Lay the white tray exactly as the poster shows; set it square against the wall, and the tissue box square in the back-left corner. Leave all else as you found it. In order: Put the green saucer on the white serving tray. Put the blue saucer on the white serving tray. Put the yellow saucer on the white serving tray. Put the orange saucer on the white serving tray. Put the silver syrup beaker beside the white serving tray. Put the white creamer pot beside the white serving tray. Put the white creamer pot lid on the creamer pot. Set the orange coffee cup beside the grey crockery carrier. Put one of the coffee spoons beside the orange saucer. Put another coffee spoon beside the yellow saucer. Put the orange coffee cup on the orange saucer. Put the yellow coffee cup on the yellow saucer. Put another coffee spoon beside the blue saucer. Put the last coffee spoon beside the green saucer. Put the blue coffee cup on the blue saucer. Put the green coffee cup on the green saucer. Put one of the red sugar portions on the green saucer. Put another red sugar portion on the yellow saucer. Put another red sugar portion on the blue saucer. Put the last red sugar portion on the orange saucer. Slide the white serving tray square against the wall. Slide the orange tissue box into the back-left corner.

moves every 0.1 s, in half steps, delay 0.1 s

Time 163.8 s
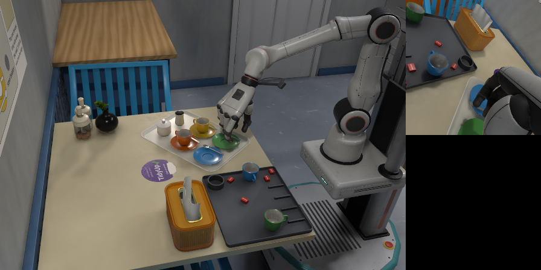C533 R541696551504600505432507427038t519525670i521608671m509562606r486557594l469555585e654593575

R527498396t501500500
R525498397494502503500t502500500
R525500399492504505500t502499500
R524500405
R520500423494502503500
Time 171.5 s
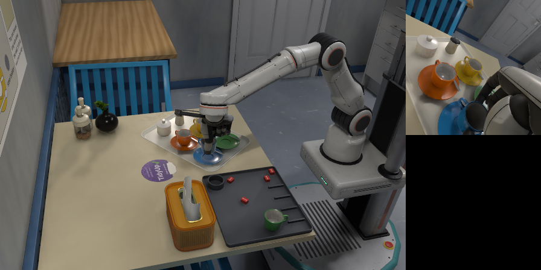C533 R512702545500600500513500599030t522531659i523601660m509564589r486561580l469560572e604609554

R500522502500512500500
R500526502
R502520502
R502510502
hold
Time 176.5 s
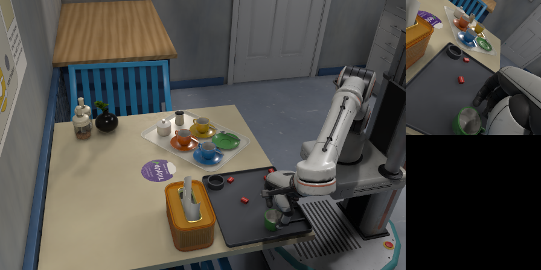C533 R561702460500600500483500598040t521524671i522610672m509561605r486557593l469555584e619620519

R500520502
R500510502
hold
hold
hold
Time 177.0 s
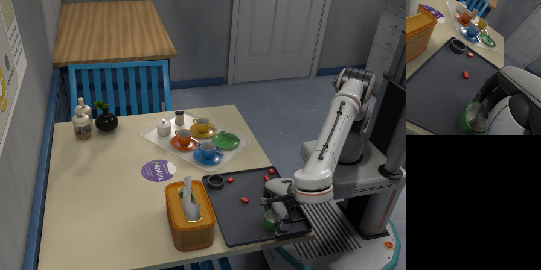C533 R561708460500600499483501598040t521524671i522610672m509561605r486557593l469555584e619621518

Rt500504493i500495491
Rt500505491
Rt501504491i501496491
Rt502504491i502496492
Rt501503496i500499500
Rt500507501i501493501m500500498r500501498l501500499
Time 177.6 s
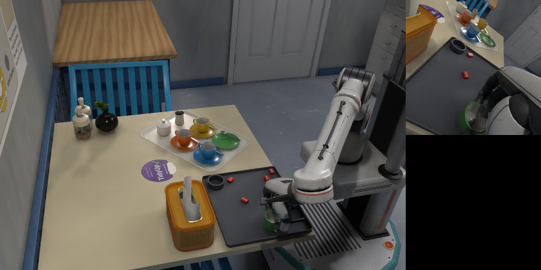C533 R561708460500600499483501598031t523530659i523603660m509561605r486557593l469555584e619621518

Rt500514501i502484498m500500495r500500496l501501496
Rt501520498i503479494r500500496
R501490508500496500500t502521495m500500495r500500496l501501496
R498476516500492500500t502522492i503480491m500500496r500500496l501501497
R490468537500480500500m500500496r500501496l501501497
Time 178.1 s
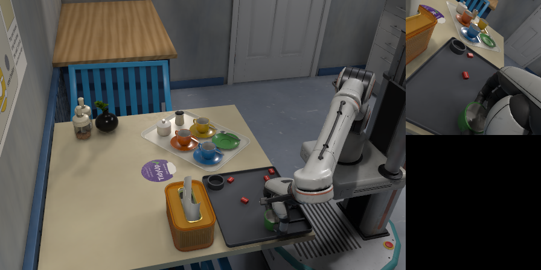C533 R561707461500600500481500598028t522531661i523601661m509562599r486557588l470557579e620619520

R481472568500462500500m500500496r500501496l500501497
R476480589500450502500m500500496r499501496l500501497
R473484598500444502500t501521493i503481493m500500496r499501496l500501497
R473490600502444502500t501520494m500501496l500501497
R473492600502444502500
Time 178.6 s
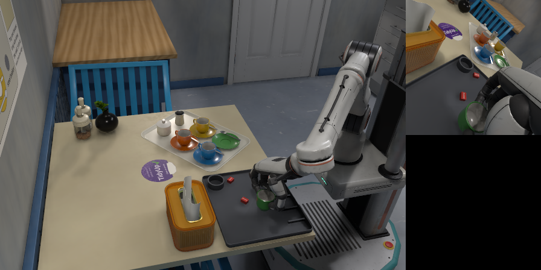C533 R555702481501600499443501582028t522532660i523601660m509562592r486558582l469559574e630601544

R473494600502444502500t502519494i503482493m500502498r500502498
R473496600500444502500
R475496599500444504500
R473496602502444504500t502518495i503483494r499502499l500500499
R473496600502444504500t502517495i503484494
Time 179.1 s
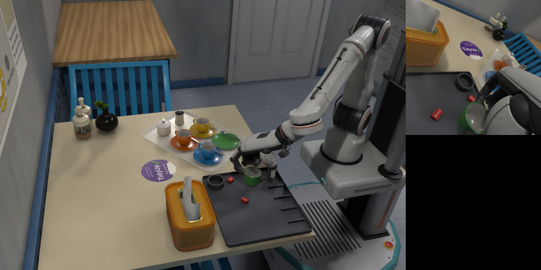C533 R547701507501600499409501542029t522532660i523601660m509564589r486560580l469559573e644593570

R473498598500446502500
R477496585500454502500i502484495
R480496571500462504500t501516496
R484496556500470504500
R486498552502474502500
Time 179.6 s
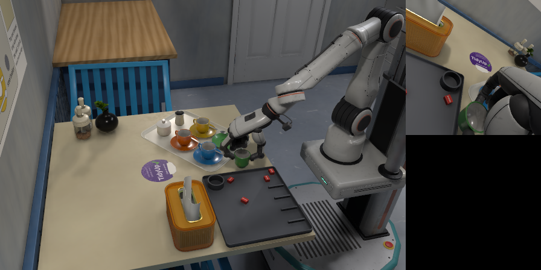C533 R541701529501600499400501499030t522532660i523601660m509564589r485561579l469559572e658593579

R485498550502474502500
R487496546500476502500
R488496542500476502500
R488498542500478502500
R488500542500478500500
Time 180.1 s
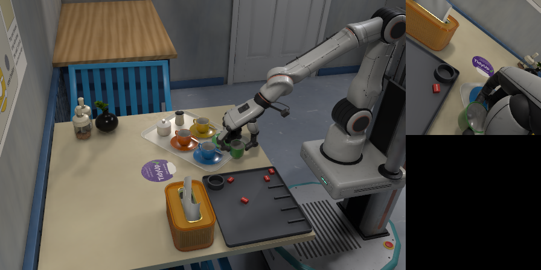C533 R538701541500600500403500475030t522531660i523601660m509564589r485561579l469559572e660594577

R488500542502478500500
R488498542502476500500
R489498543500476500500
R487500546500474500500
R485500546500474502500
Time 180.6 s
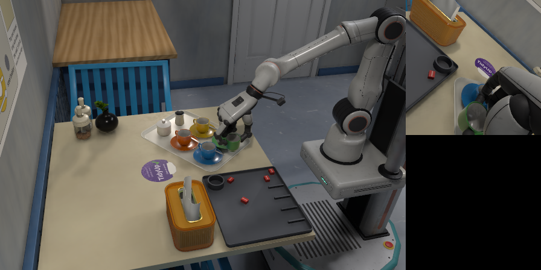C533 R535701551500600500409500458030t522531660i523601660m509564589r485561579l469559572e656593575

R484498554500468500500
R481498568502462500500
R481502568502462500500
R486506552500470500500
R491506531500482500500
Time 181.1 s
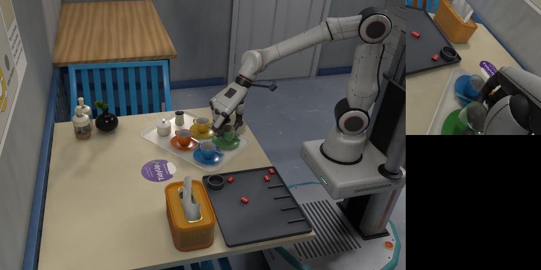C533 R530701566499600500427499432030t522531660i523601660m509564589r485561579l469559572e644593576

hold
R500500504
R502498500502500500500
hold
hold
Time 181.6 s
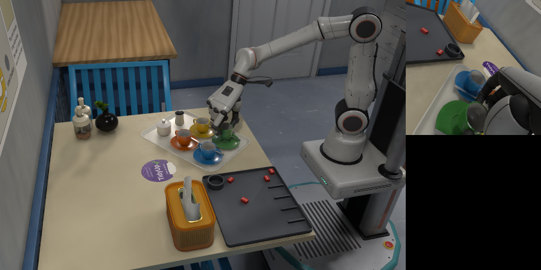C533 R529702570499600500433499426030t522531660i523601660m509564589r485561579l469559572e639594577

hold
hold
R500500500
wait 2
R502498500
hold
R502500500
R502510500500498498500
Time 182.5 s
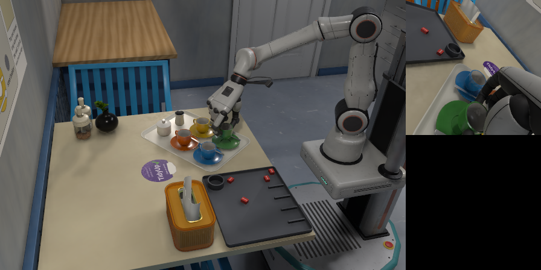C533 R529702570499600500433500426030t522531660i523601660m509564589r485561579l469559572e639594577

R504522500
R502524500
R502518500
R502508498
R502502500
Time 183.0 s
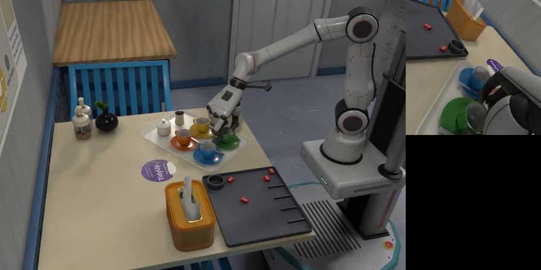C533 R529707570500600500433500425030t522531660i523601660m509564589r485561579l469559572e637594578

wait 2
Rt501514496i502487496
Rt501506499i501495499
Rt500500501i500500501
Rt499499502i499501503
Rt498499503i499501504
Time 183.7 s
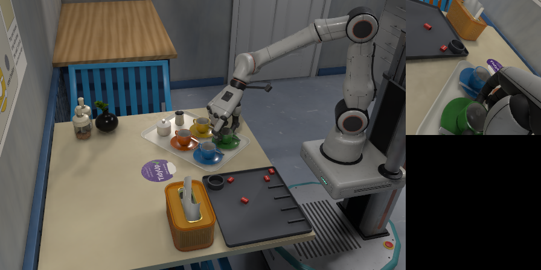C533 R529707570500600500433500425032t522530661i522603662m509564589r485561579l469559572e637594578

Rt499498505i499501505
Rt499496508i499503508m500500501r500500501l500500501
Rt500496507i500504507m500499507r500499502l500499502
Ri500503504m500497510r500497509l501497507
Rt500498501i500502501m500498511r500498506l501498505
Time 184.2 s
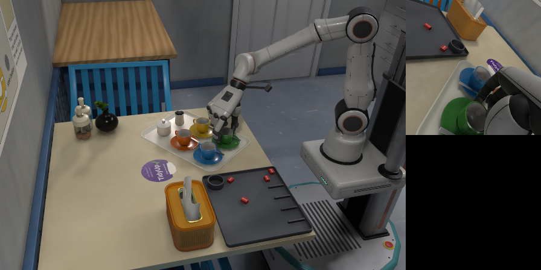C533 R529707570500600500433500425039t521525670i521608672m509563594r485560581l468558574e637594578

Rt500500499m500500508r500498509l501498507
R500482500t500500499m500501505r500499507l501499506
R502460500t500499500r500498505l501499505
R502446500m500500502r500500502
R502448500m500500501r500500501l501500501
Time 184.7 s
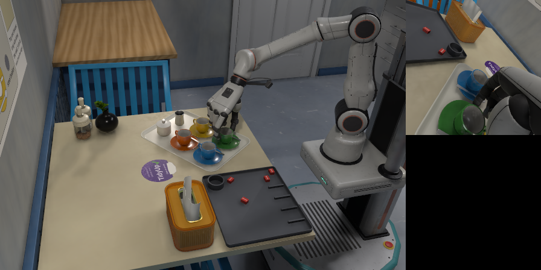C533 R530700570500600500433500425040t521524670i521609672m509562605r486557593l469555584e640594577

R500466500
R500486500
hold
hold
R504498485500508500500t500501498i500499497
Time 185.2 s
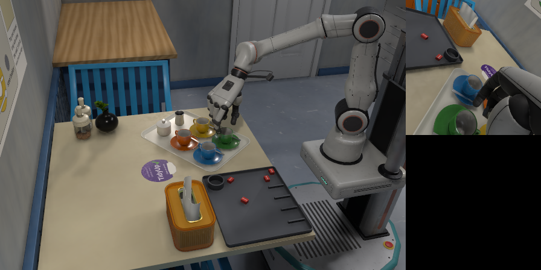C533 R529696570500600500433500425041t521523671i521609672m509562605r486557594l470555584e641593577

R506494467500518500500t501506490i502494487
R510494447500528500500t503511484i503489485
R513496436500534500500t502510488i502490490
R513498432500536502500t502509494i501490497
R511498438500534502500t501506499i501494500
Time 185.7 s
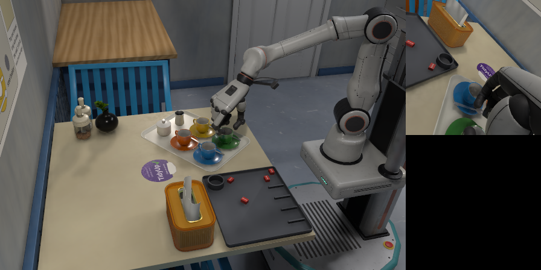C533 R532695556501600500416501445020t524537655i524595657m509562605r486557594l470555584e652593575

R510498447498530502500t501505500i501495500
R509498451498526502500t500503500i500496500
R511498451498526500500
R509496451498526500500t500502500
R509498453500526500500t500498499i500498499
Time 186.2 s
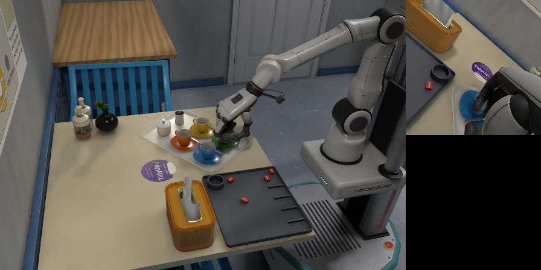C533 R534695543501600500406501466012t524542655i525590657m509562605r486557594l470555584e658593576

R509500453500526500500t500502499i501495498m500500498r500500498l500500499
R507500453498524502500t500502500i500500499m500500501r500500501l501500500
R509500453498524500500m500500501r500500501
R510500449500528500500i500502501r500500501l500500501
R510498443500532500500
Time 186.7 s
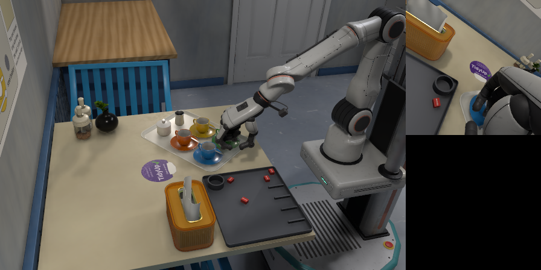C533 R536696529501600500400501493010t524544655i525589656m509562605r486557594l470555585e656593578

R509498439498534500500
R510502426498540500500
R514506408500550500500
R517512396500556500500
R519520395500556498500
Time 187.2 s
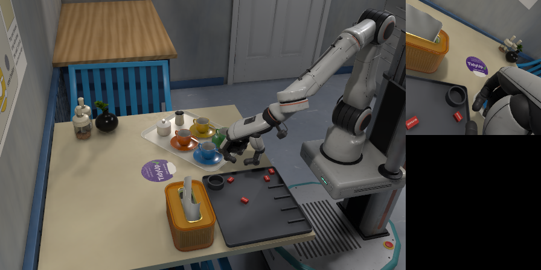C533 R539696507499600500406499534010t524544655i525589657m509562605r486557594l469555585e642594568

R518534404500552498500
R515544416498544498500
R510548445498530498500
R505544473498516496500
R501530492
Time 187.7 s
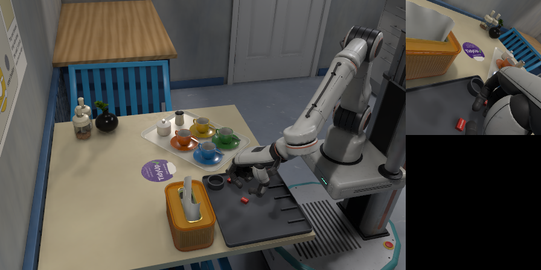C533 R543707488500600501423499564010t524544655i525589657m509562605r486557594l469555585e628600547

hold
R500498502500500500500
R502498502500500500500
hold
R500510504
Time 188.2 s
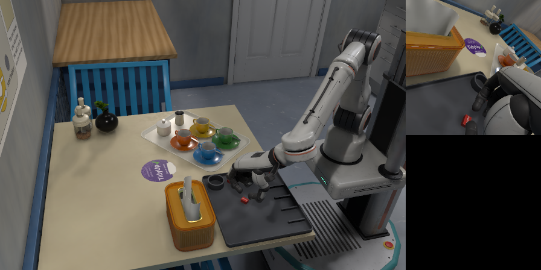C533 R543709488500600500423500564010t524544655i525589657m509562605r486557594l469555585e628601546

R501524506
R501530506
R500522504
R502512502
hold
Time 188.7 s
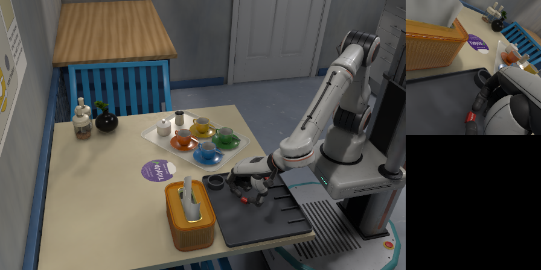C533 R543715488500600500424500564010t524544655i525589657m509562605r486557594l469555585e626602544

hold
R500498502
hold
hold
R498498504
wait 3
Rt500504500i500496500
Rt500505500i500495500
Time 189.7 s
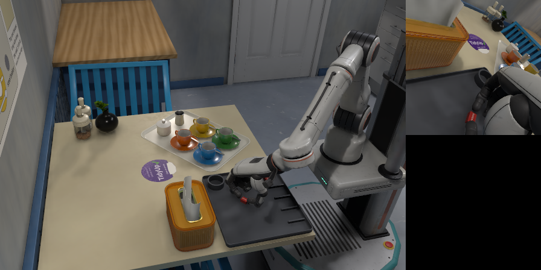C533 R542715488500600500423500564009t524544655i525589657m509562605r486557594l469555585e626602544

Ri500495500
Rt500498500i500499500
Rt500500499i500497498m500500499r500500499l501500499
Rt501502498i501496497m500500496r500500496l501501497
R500492502i501497498m500499495l501501496
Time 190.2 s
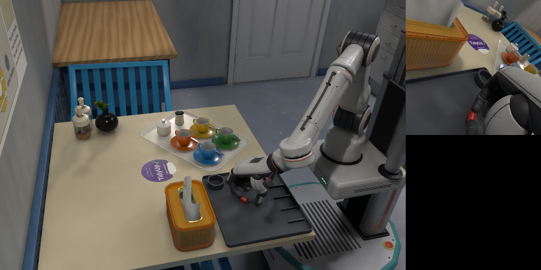C533 R543715488500600500423500564005t524547654i525585656m509562605r486557593l470555584e626602544

R501474506t500504499i500497499m500500495r500500496l501501496
R496458519502500500500t500505499m500500495r500500496l501501496
R489450543506502497500i500496499m500500496r500500496
R481452568509502493500t501506498i501494498m500500496r500501496l500501497
R473462587511502491500m500500496r500501496l500501497
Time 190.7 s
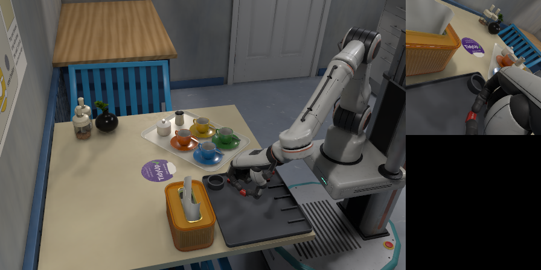C533 R541706495502600503424499565004t524547655i525585657m509561596r486557587l470557578e628599550

R471476598515504490500m500500496r500501496l500501497
R469486604517504490500t500507497m500501496r500501496l500501497
R469490606517504492500
R469494606515504492500m500502498r499502498l500501498
R469498606517504490500
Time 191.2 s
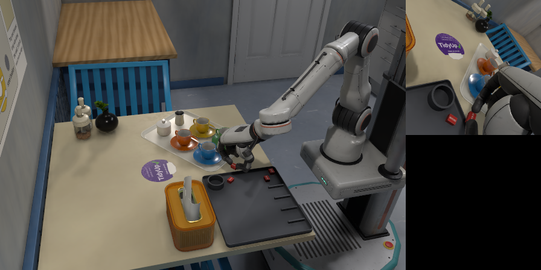C533 R533701522511598515426498567005t524547655i525585657m509563590r486559581l469559573e627598557

R469502606517504490500
R469502604517504492500m500501499r500502499
R467502606517504492500
R471502598515504492500
R477510579513504493500
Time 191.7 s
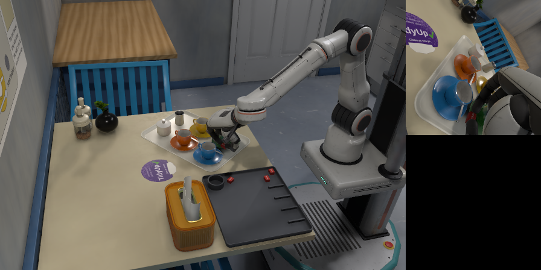C533 R525701550521594527428496569006t524547655i525585657m509564589r486561580l469559572e622599560

R484518554510502495500
R493528527506500499500
R499530508
R500518500
hold
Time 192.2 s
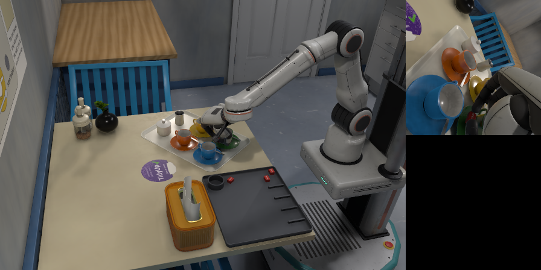C533 R523707561525592532429495570006t524547655i525585657m509565589r486561580l469559572e617600560

hold
hold
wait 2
R504498500
hold
hold
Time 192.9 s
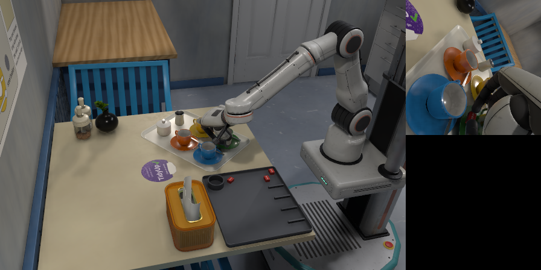C533 R523707560524592532429495570006t524547655i525585657m509565589r486561580l469559572e618600560

hold
R503510508
R507520511502500498500
R507520511
R505512508
hold
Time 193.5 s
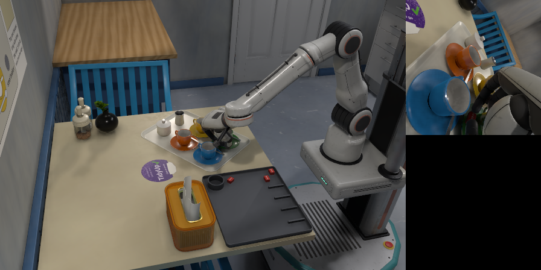C533 R524711562525591533429495570006t524547655i525585657m509565589r486561580l469559572e617601560

R502500502
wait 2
Rt501503499i501497499
Rt501500500i500499500
Rt500499500i500501500
Rt499498500i499502500
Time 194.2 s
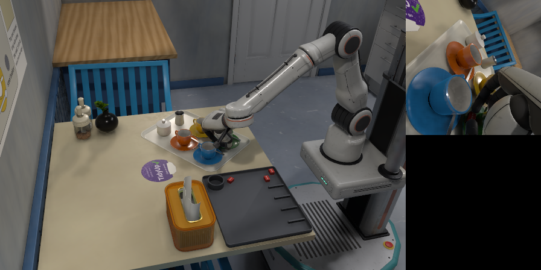C533 R524711562525591533429495570006t525547655i525585657m509564589r486561580l469559572e617601560

Rt499497500i499503500
Ri500504500m500498507r500497504l501498505
Rm500497510r500498504l500498504
Rt501500500m500498511r500497509l501497508
Rt501500500m500500508r500499506l500499505
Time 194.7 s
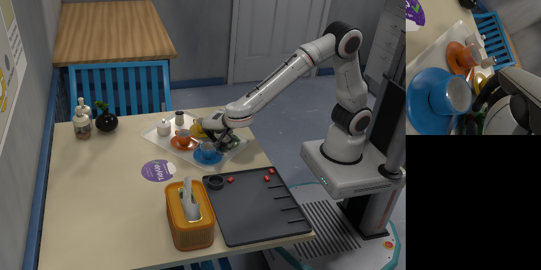C533 R524711562525591533429495570010t524544655i525589657m509562597r486559584l469557576e617601560

Rm500500506l500500504
R504486498498502500500r500500503l501500502
R509466493498504502500r500499504l501499503
R526452477494508505500r500500503l501500502
R549456452489518509500r500500502l501500502
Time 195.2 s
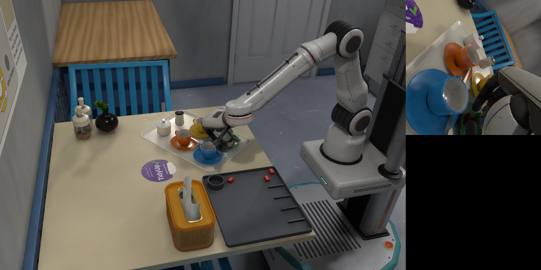C533 R525707561525592531430495571010t525544655i525590657m509561605r486557592l469556583e620599561

R565466434487524511500
R572480426485528512500
R576490423485530514500
R578496421486530516500
R580500419486530516500
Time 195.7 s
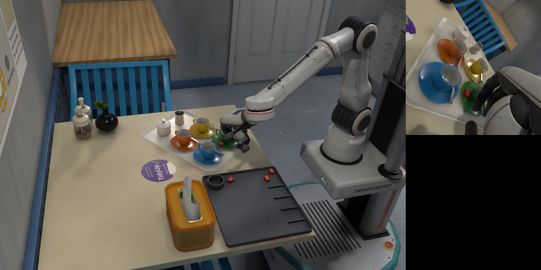C533 R543701541517597515449496586010t525544655i525590657m509561605r486557593l470556585e631596561

R578504421486530516500
R578512423487530513500
R574522423487528513500
R559530437491522513500
R538534462495514507500
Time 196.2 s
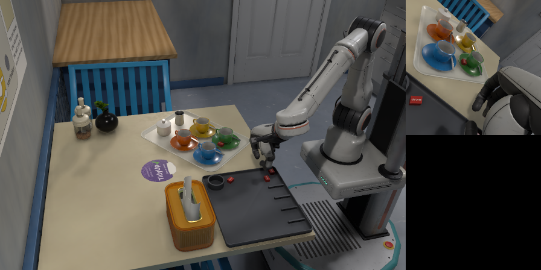C533 R562704519502600502474499597010t525544655i525590657m509561605r486557593l470556585e635596558

R520528482496508500500
R508514495
hold
hold
R498516504498498500500
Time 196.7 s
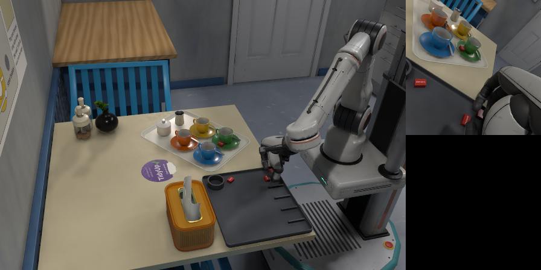C533 R565708515500600501479499598010t525544655i525590657m509561605r486557593l470556585e634596556

R496530504
R498532504498498500500
R500520502
R502508502
hold
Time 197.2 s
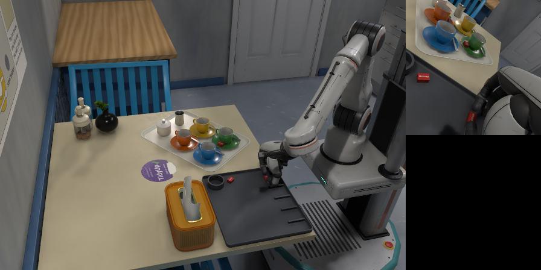C533 R565715516500600499478501597010t525544655i525590657m509561605r486557593l470556585e633597554

hold
Rt500503500i500497500
Rt500505500i500494500
hold
Rt500499500i500498500
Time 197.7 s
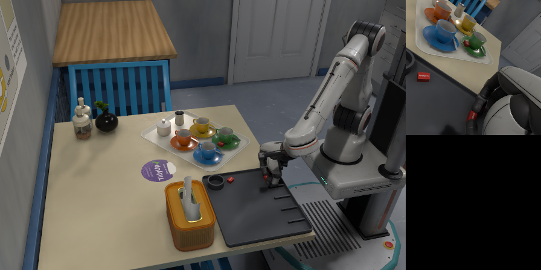C533 R565715516500600499477501597005t525547655i525586658m509561605r486557593l470556585e633597555

Rt500500499i500498498
Rt500502498i501496497m500500497r500500497l500500497
R498496502m500500495r500500496l500500496
R496480504t500504499r500500496
R491462511500498498500i500497499m500500495r500500496l501501496
R475452527502494496500t501505498i501496499m500500496r500500496
